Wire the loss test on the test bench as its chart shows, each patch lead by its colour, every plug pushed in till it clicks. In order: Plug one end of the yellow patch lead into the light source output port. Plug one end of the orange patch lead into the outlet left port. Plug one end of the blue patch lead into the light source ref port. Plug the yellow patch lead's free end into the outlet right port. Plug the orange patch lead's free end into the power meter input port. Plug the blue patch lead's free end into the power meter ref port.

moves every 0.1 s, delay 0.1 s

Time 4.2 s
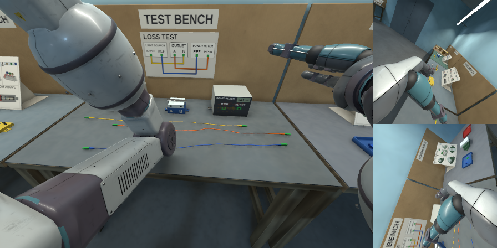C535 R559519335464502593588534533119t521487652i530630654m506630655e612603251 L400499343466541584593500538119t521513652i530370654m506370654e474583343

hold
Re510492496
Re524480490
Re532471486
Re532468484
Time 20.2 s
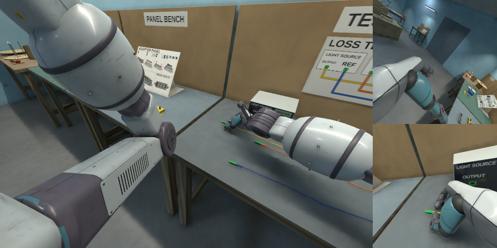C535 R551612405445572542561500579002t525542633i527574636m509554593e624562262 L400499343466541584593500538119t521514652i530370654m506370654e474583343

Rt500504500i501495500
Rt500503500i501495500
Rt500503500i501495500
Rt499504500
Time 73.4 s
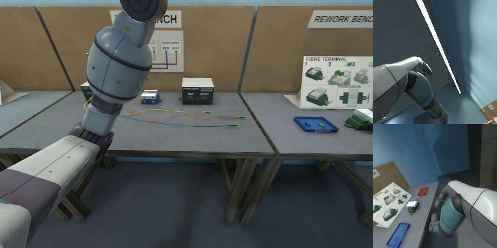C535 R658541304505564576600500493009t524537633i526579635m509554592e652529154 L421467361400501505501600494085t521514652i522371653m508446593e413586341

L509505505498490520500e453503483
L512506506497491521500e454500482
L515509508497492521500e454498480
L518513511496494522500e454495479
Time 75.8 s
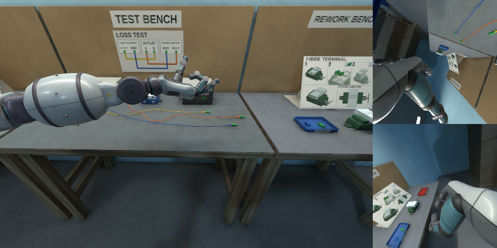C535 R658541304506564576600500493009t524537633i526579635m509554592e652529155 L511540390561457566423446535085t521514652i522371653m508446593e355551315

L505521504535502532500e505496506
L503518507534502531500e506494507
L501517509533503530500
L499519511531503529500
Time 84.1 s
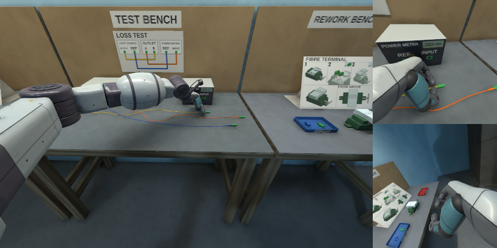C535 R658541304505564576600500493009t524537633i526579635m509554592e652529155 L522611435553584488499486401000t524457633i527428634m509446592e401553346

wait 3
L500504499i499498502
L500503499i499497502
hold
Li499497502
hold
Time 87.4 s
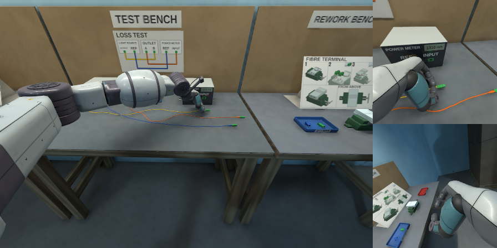C535 R658542304505564576600500493009t524537633i526579635m509554592e652529154 L520605435553584491505486401000t524453633i527432636m509446583e399551346

L482482497501483502500i501504498m500499498e488487496
L474487497501482502500t501495498m500499497
L468493498500482502500i501505497
L465497498500482503500t501494498i501506497
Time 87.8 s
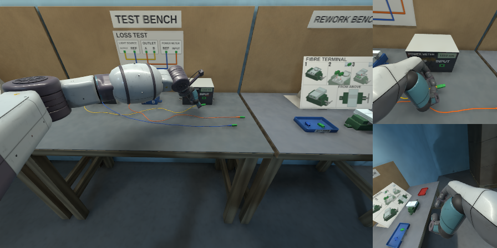C535 R658541304505564577600500493009t524537633i526579635m509554592e652529155 L513599435552585504527488404000t524453633i528432636m509445581e395547344

L464499498500482503500t501493497i501507496m500500499
L463500497500482503500
L464500497500482503500
L464500498501481503500
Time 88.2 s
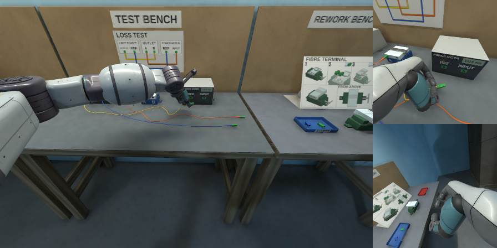C535 R658541304505564576600500493009t524537633i526579635m509554592e652529154 L495598434545587519555490417000t524453633i527432636m509444579e387546340

L464500498501481503500
L463500498500482503500e491497495
L463500498500482503500e494495497
L464500498500482503500
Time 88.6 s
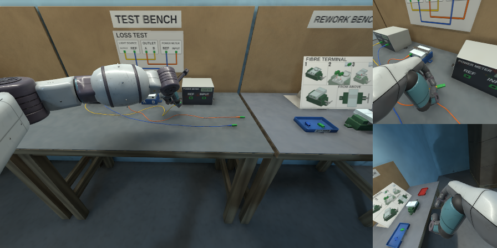C535 R658542304505564576600500493009t524537633i526579635m509554592e652529154 L478598433536588532576493436000t524453633i527432636m509444579e382545338

L464501498500482503500
L464500498500481502500
L464501498500481502500
L464501499500481503500
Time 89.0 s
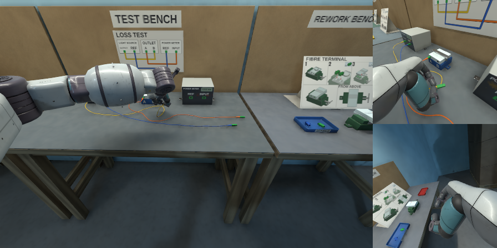C535 R658541304505564576600500493009t524537633i526579635m509554592e652529154 L462597432524588541591495459000t524453633i527432636m509444579e379545336

L465501500500482503500
L470502506500483503500
L475503514499484503500
L485504523499487502500
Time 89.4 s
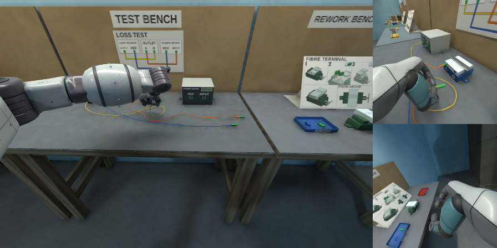C535 R658541304505564576600500493009t524537633i526579635m509554592e652529155 L448597434510588546599498484000t524453633i527432636m509444579e381546337

L493505529500490502500t500494497e525500514
L498505526500493502500e524498513
L500503520501496501500t501493497
L500502510
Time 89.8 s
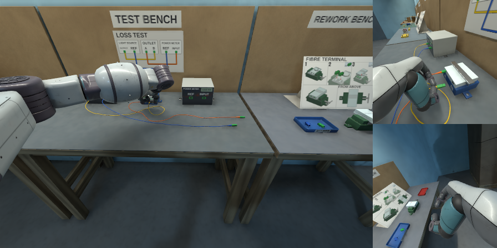C535 R658542304506564576600500493009t524537633i526579635m509554592e652529154 L444599445502589546600500497000t524453633i527432636m509444579e390546342

L500500503500499500500
Lt501494497
Lt501497499i501504498
Lm500500501
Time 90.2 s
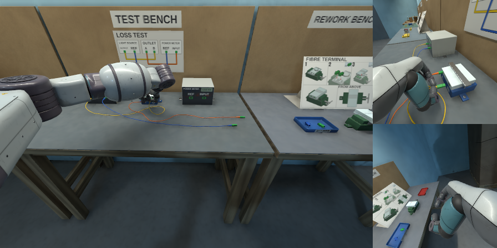C535 R658541304505564576600500493009t524537633i526579635m509554592e652529155 L444599447501589546600500499000t524453633i527432636m509444579e391546342

Lt500497499
Lm500500502
hold
hold
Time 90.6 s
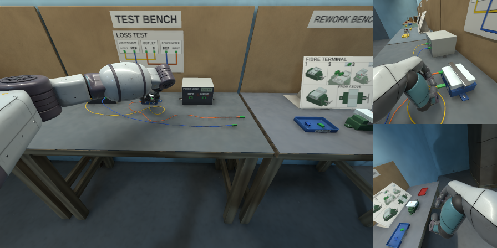C535 R658541304505564576600500493009t524537633i526579635m509554592e652529155 L444599447501589547600500499000t524453633i528432636m509444580e391546342

L501500501499499499500
L502499502498497498500
L502499504498497498500
L501500505499497498500
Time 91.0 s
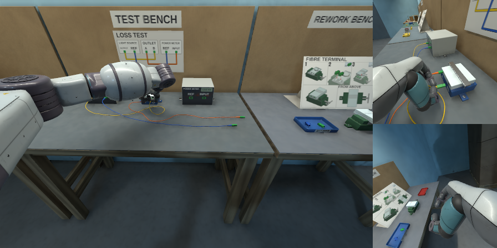C535 R658541304505564576600500493009t524537633i526579635m509554592e652529155 L445599447501589545600498501000t524453633i528432636m509444581e392546343

hold
hold
L500499500
hold
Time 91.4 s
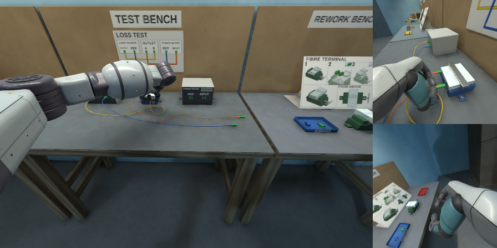C535 R658541304505564576600500493009t524537633i526579635m509554592e652529154 L445599448502590544600496503000t524453633i528432636m509444581e394546343

hold
hold
L500500503
L500500505
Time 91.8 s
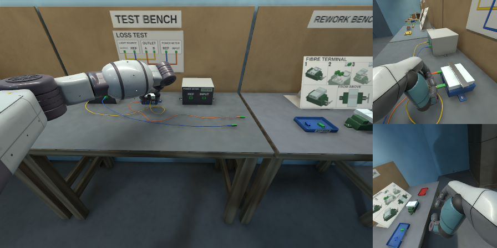C535 R658541304505564576600500493009t524537633i526579635m509554592e652529155 L445599448502590545600496503000t524453633i528432636m509444581e394546343

L501500506
L501500505
hold
Lt501496498
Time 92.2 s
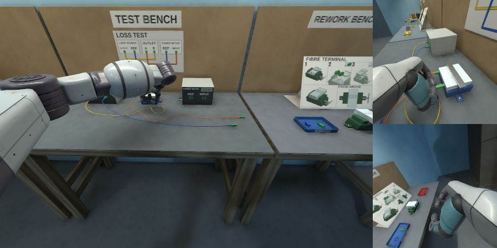C535 R658541304505564576600500493009t524537633i526579635m509554592e652529155 L445599450502590544600496503000t524453633i528432636m509444581e395546344

Li501505497m500500499
Lt501495497
Lt501494497i501506497m500500498
Li501507496
Lt501493497
L500500503
L500500505
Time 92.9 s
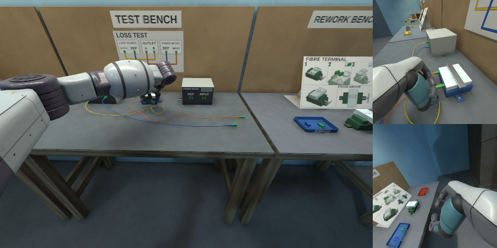C535 R658541304505564576600500493009t524537633i526579635m509554592e652529155 L445599451502590545600496503000t524453633i527432636m509444579e395546344

L499500506
L499500506
L500501507
L500501506
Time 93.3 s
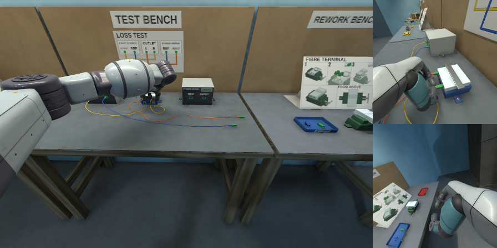C535 R658541304505564576600500493009t524537633i526579635m509554592e652529155 L445599452502590545600496503000t523452633i527432636m509444579e396546345

hold
hold
L501501503
hold
hold
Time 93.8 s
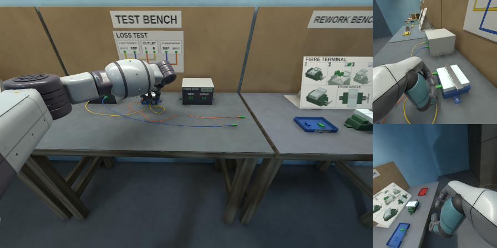C535 R658541304505564576600500493009t524537633i526579635m509554592e652529155 L445599453502589545600496503000t522452633i527432636m509444579e397546345

L501501503
L501501504
hold
L501501504
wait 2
L500501501t503495498i501506497
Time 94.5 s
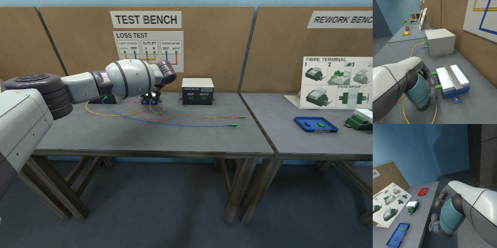C535 R658541304505564577600500493009t524537633i526579635m509554592e652529155 L445599453502589545600496503000t522452633i527431636m509444579e397546345

L500501498t501498499i500502499
Lt500501500i500499500
L500501498499500500500
L500500499t499501500i500498500
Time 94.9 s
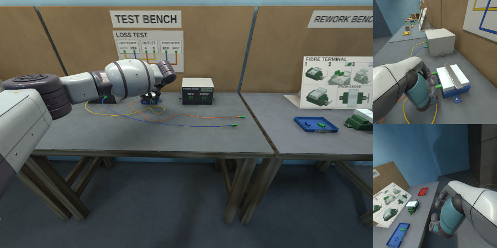C535 R658541304505564576600500493009t524537633i526579635m509554592e652529154 L445599452502590544600496503000t522453633i527431636m509444579e397546345

Lt500502500
Lt500504500i499496500m500501504
Lt501507500i499494499m500501508
Lt502507500i499493499m500502509
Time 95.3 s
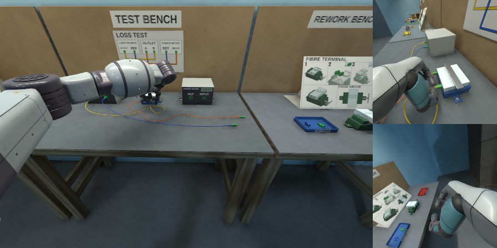C535 R658541304505564576600500493009t524537633i526579635m509554592e652529154 L445599452502590544600496503000t522456633i527428636m509445581e397546345

Lt502504500m500500508
Li500498500m500500506
hold
L500494497t500502500i500499500
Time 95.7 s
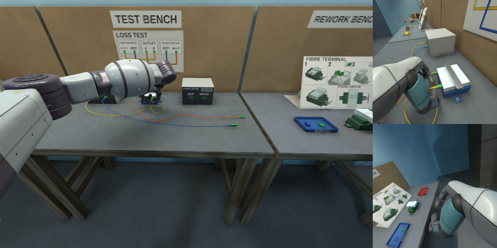C535 R658541304505564576600500493009t524537633i526579635m509554592e652529155 L445599452502590544600496503006t524461633i526422635m509446592e397546345

L500486494
L499480489501503499500
L499479483501507499500
L502480478502512498500
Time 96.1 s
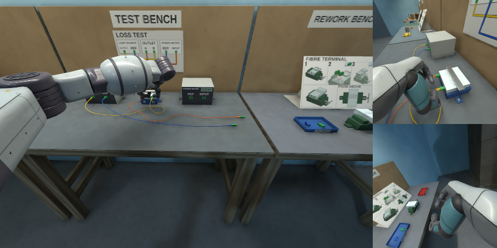C535 R658541304505564576600500493009t524537633i526579635m509554592e652529154 L445593449504589545600496500008t524463633i526421635m509446592e393544343

L507482475502515498500
L520488477502517498500
L535496483502517497500
L545503488502517497500
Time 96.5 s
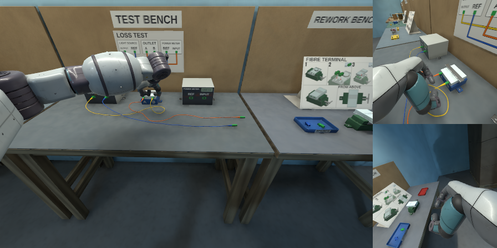C535 R658541304505564577600500493009t524537633i526579635m509554592e652529155 L452586439516587546597494477009t524463633i526421635m509446592e382542338

L548506490502516497500e505501503
L549507490503516497500e507502504
L549506490503516497500e509502505
L549506490502517497500
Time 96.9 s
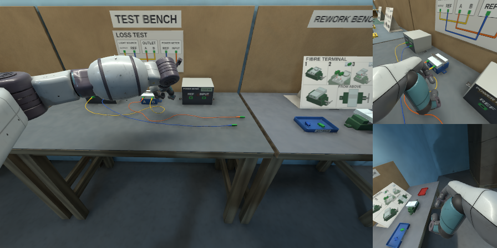C535 R658541304505564576600500493009t524537633i526579635m509554592e652529155 L476589434532584543587492452009t524463633i526421635m509446592e385543339

L549506491502517497500
L549506491503516497500
L550506491503516497500
L549506491503517497500
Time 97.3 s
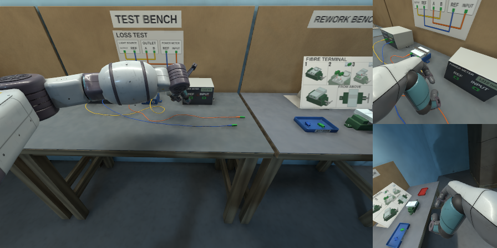C535 R658541304505564576600500493009t524537633i526579635m509554592e652529155 L495591430543582538574492434009t524463633i526421635m509446592e389545341

L549506491503517497500e516504507
L549506492503516497500e516503507
L550506492503516497500e517504507
L549507492503516497500e519506507
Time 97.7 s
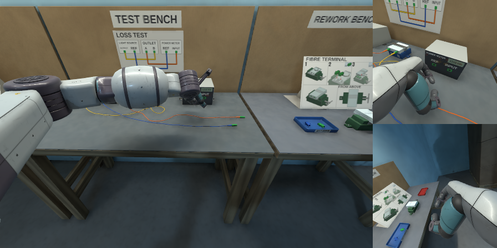C535 R658541304506564576600500493009t524537633i526579635m509554592e652529155 L517593427553579529556493417009t524463633i526421635m509446592e397547345

L550506492503517496500e520506507
L549506492503517497500
L549506492503516497500
L550507492503516497500
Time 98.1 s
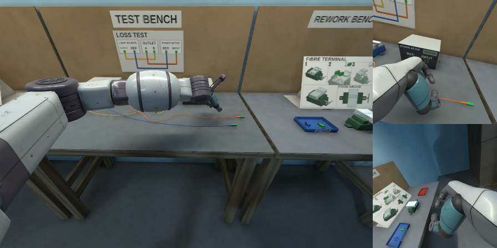C535 R658541304506564576600500493009t524537633i526579635m509554592e652529155 L542596422563576516530495405009t524463633i526421635m509446592e408550349

L549509492503516497500
L542514495503516496500
L532521497502515497500e517509503
L520522499502511498500e511508501
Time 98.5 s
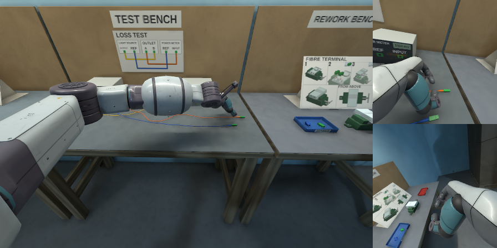C535 R658541304506564576600500493009t524537633i526579635m509554592e652529155 L559601419567574505509498400009t524463633i526421635m509446592e416554351

L511517501502507498500e506508500
L505511501501504498500
hold
hold
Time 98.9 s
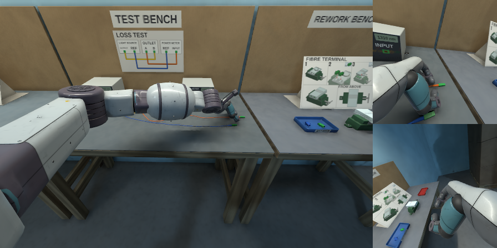C535 R658541304505564576600500493009t524537633i526579635m509554592e652529154 L564607419569572500499500400009t524463633i526421635m509446592e420557351

hold
hold
L504503505t500497500i500503500
L509505510t500498500i500502500
L510507511t501494498i501505498m500500498
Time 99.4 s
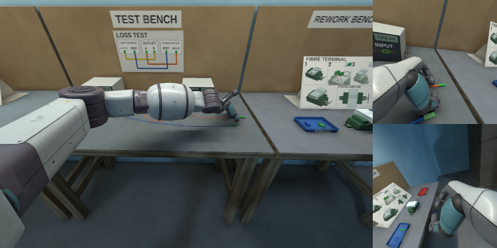C535 R658541304505564576600500493009t524537633i526579635m509554592e652529155 L565607420569572500500500400008t524462633i526422635m509446592e421557351

L508507509t500498500i500502500m500499501
L504508506500500500500t500498499i500503499m500499500
L501507502t500502501i500499501m500500501
L500504500t500501501
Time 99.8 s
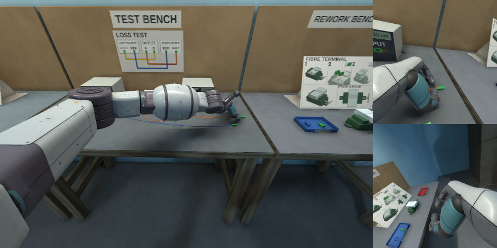C535 R658541304505564576600500493009t524537633i526579635m509554592e652529155 L568611424569572499499500400002t525458632i527426634m509445592e426558352

L500503500m500500501
hold
Lt498502502
Li499499501
hold
L500502500
hold
Lt498503502
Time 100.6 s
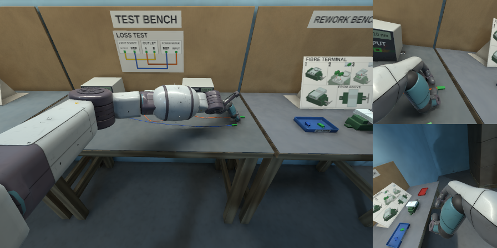C535 R658541304505564576600500493009t524537633i526579635m509554592e652529155 L568610424569572499499500400003t525458633i526424636m509446593e426559352

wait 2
L501502499498500503500t499500500i500502499
L502501499496500506500t500497498i501504498m500500498
L502499499495501509500t500494497i501506497m500501496
L501497499494501512500t500494498i501506498
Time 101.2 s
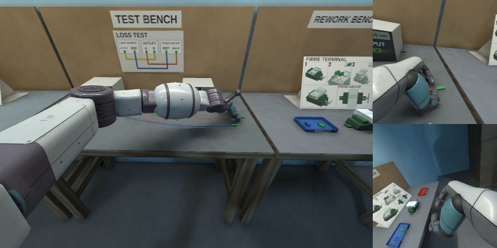C535 R658541304506564576600500493009t524537633i526579635m509554592e652529155 L568611424565576496499496400000t525457632i527427634m509445592e429555353

L501496499494501511500m500500496e518480504
L502497499495501508500t499503502i499497502m500500503e516484503
L499501500501500498500t499504502i499495502m500500503e496505499
L499502500t500504502i499496502
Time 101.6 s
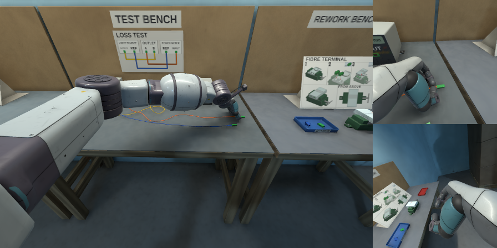C535 R658541304505564576600500493009t524537633i526579635m509554592e652529155 L568610423555583490499488401000t524454632i527429634m509446590e433551354

Lm500499502
hold
hold
L499500501t500496499i500502500
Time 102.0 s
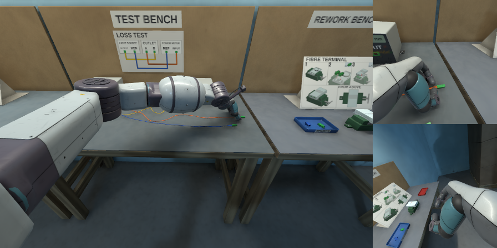C535 R658542304505564576600500493009t524537633i526579635m509554592e652529155 L568610423558581492499491400001t524457634i527426635m509446593e432552353

L498500502t500494499i501505500
hold
Lt500496500i501505500
Li500505500
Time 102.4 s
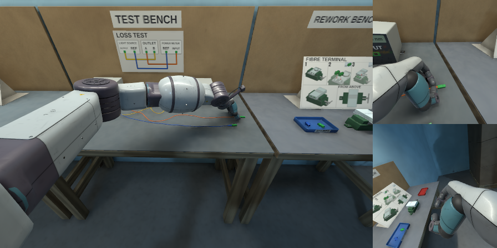C535 R658541304505564576600500493009t524537633i526579635m509554592e652529154 L568610424558581492499491400000t524452633i527430635m509445593e432552353

Lt500501499i500501499m500500499
Lt501498497i501503497m500500497
Lt501495496i501505496m500501496
Lt501494497m500500496
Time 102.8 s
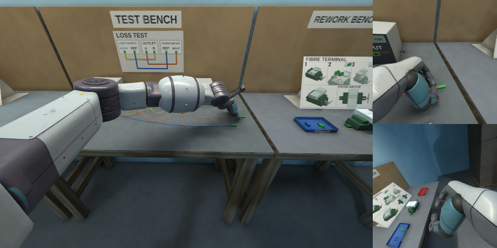C535 R658542304505564576600500493009t524537633i526579635m509554592e652529155 L568610424558581492499491400000t524453633i528432635m509445592e432552353

Li501506497m500500496
Lm500500496
Lm500500496
L500499500t501493497m500500496
